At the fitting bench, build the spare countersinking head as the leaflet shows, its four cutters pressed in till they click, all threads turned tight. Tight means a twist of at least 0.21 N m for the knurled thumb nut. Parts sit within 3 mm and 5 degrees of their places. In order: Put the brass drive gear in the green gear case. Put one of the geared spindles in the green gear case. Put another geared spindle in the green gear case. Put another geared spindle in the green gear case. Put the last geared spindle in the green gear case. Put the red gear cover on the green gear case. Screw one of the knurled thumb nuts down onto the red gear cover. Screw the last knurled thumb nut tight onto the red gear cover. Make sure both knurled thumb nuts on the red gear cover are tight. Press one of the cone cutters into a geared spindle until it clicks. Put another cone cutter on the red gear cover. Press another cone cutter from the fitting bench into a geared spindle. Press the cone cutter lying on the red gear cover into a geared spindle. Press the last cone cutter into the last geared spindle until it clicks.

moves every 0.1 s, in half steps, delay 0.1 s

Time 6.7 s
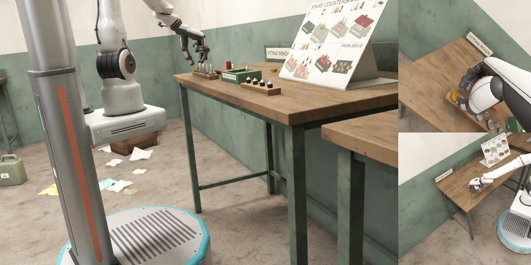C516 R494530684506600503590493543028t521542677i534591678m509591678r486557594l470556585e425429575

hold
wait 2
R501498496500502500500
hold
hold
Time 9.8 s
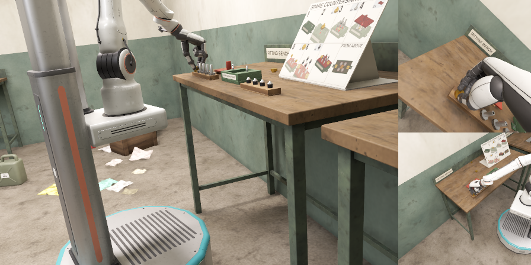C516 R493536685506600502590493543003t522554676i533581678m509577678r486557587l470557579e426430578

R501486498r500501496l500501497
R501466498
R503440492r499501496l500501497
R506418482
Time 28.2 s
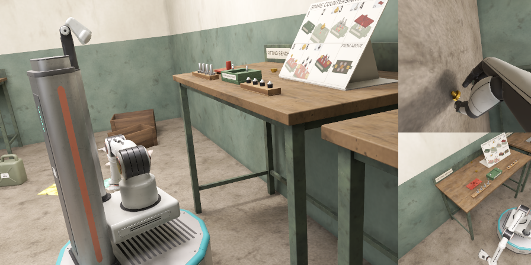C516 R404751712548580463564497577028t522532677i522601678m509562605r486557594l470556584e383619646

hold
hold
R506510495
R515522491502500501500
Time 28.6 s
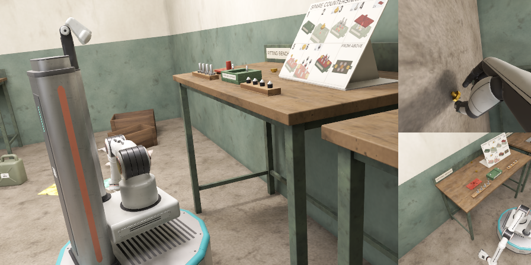C516 R405752712548580463564497577028t522532677i522601678m509562605r486557594l470556584e384620646

R517528488
R516524489
R514520488
R512518491
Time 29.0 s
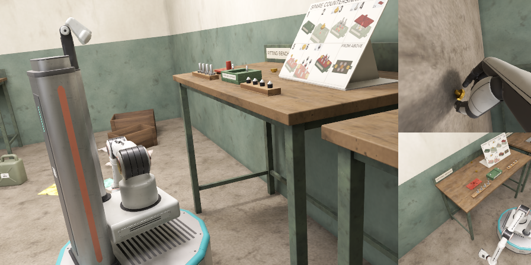C516 R408758709547580463564497576028t522532677i522601678m509562605r486557594l470556584e385622646

R506510495
hold
hold
hold
Rt500504500i500497500
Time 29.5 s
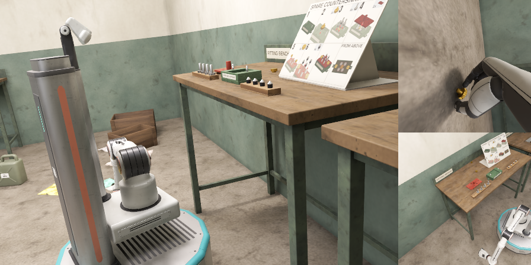C516 R409759709547580463564497577028t522532677i522601678m509562605r486557594l470556584e385623646

Rt500506500i500495500
Rt500506500i500494500
Rt499505500i499494500
Rt499504500i499494500
Rt500505500i500494500
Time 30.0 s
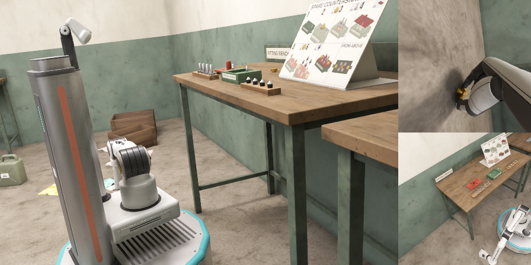C516 R409759709547580463564497577017t521539677i521594678m509562605r486557594l470556584e385623646

Rt500505500i500493500
Rt500501499i500497499
Rt501506498i501491497m500500498r500500498l500500499
Rt501514496i502486495m500499495r500500496l500500496
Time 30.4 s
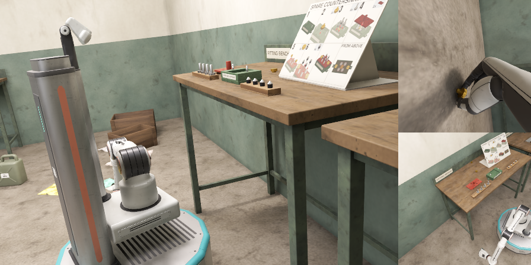C516 R409759709547580463564497577014t521541677i521591679m509562605r486557594l470556584e385623646

Rt502519495i503483495r500500496l501500496
Rm500500495r500500496l501501496
Rm500500495r500500496l501501496
Rr500500496
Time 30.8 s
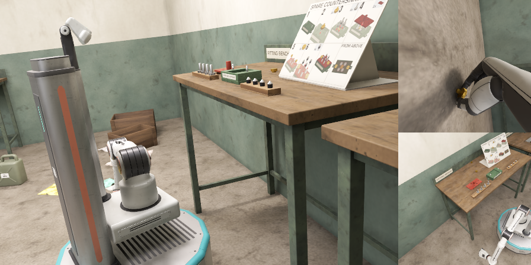C516 R409759709547580463564497577012t522542676i522589678m509562600r486557589l470557580e385623646

Rm500500496r500501496l500501497
R500496500m500500496r500501496l500501497
R500482500
R500468500m500500496r499501497l500501497
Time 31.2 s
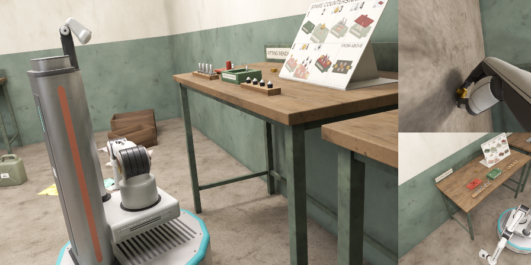C516 R409759709547580463564497577012t522542676i522589678m509562594r487557583l470558575e385622646

R500456500
R500454500m500501497r499502498l500501498
R499456502
R500466500m500502498r500502498
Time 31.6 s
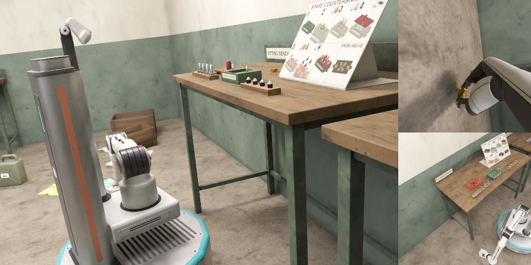C516 R409750709547580464564497577012t522542676i522589678m509562590r486559581l469559573e385612647

R500480500
hold
hold
R500478500
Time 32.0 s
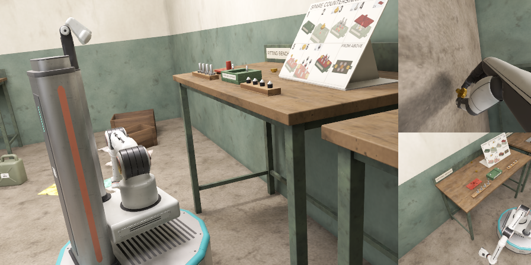C516 R409746709547580463564497577013t522542676i522589678m509564589r486560580l469559572e385610647

R501452498
R500422500
R500406500
R500392500502502501500
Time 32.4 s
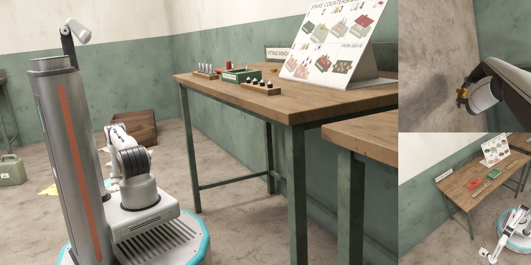C516 R409735709547580464564497577013t522542676i522589678m509564589r486560580l469559572e386596645

R504386495503502502500
R508386493504502505500
R511388493504502508500
R512388491507504511500
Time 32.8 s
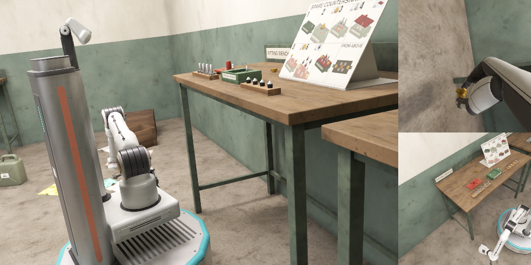C516 R410711708544583466565496576013t522542676i522589678m509564589r486560580l469559572e390574638

R515386491510504510500
R515388491509504512500
R514386488510504513500
R515386487510504513500
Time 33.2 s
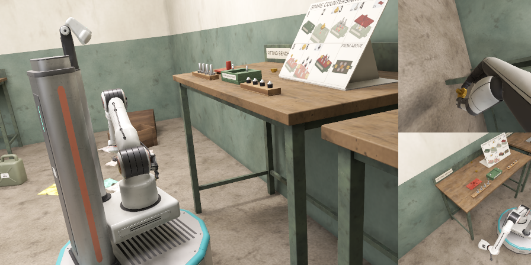C516 R412687706536589472567497575013t522542676i522589678m509564589r486560580l469559572e398553626

R515386487510504513500
R516388489510504513500
R516386489512504514500
R514390488509504515500
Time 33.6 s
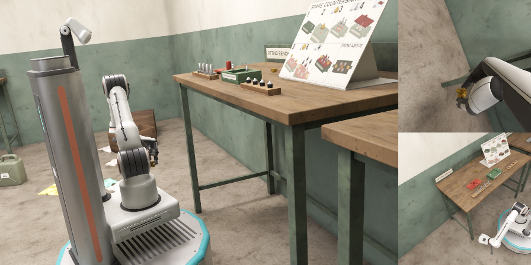C516 R415663704525595480569497573013t522542676i522589678m509564589r486560580l469559572e407538608

R514386488510504513500
R517390488510504513500
R517390488510504513500
R514386488510504513500
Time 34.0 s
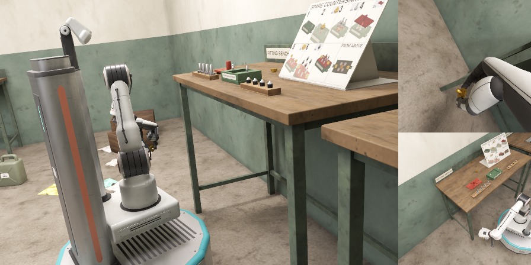C516 R417639702515598488571498571013t522542676i522589678m509564589r486560580l469559572e414529591

R514388488510504513500
R514394488510502513500
R514402488510502513500
R509426492507502511500
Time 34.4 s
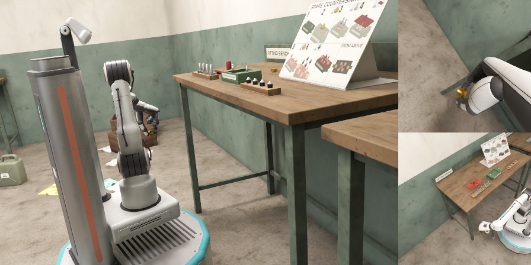C516 R420615700504600497572499569013t522542676i522589678m509564589r486560580l469559572e418526576

R506448495505502506500
R504474498
hold
hold
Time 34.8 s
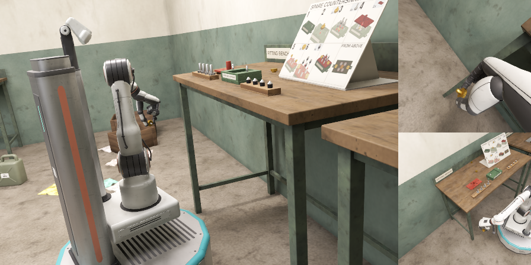C516 R421606699500600500573500568013t522542676i522589678m509564589r486560580l469559572e419525573

hold
hold
R500494497
R500488497e500490500
R500480500e500480500
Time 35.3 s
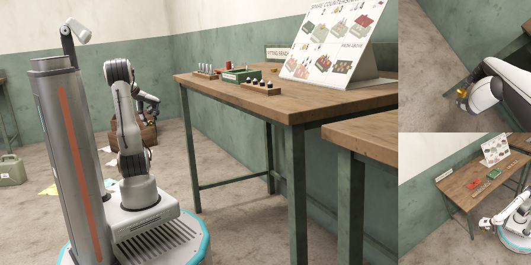C516 R421606699501600499573500568013t522542676i522589678m509564589r486560580l469559572e419525572

R500474500e499474502
R501470498e500470500
R501464498e500464500
R501456498e500460500
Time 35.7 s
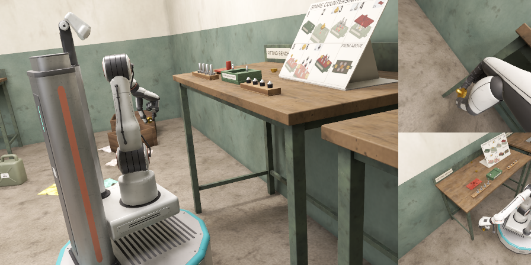C516 R421600699501600500573500568013t522542676i522589678m509564589r486560580l469559572e419518573

R501452498e500460500
R501448498e500460500
R500450500e500460500
R500456500e500460500
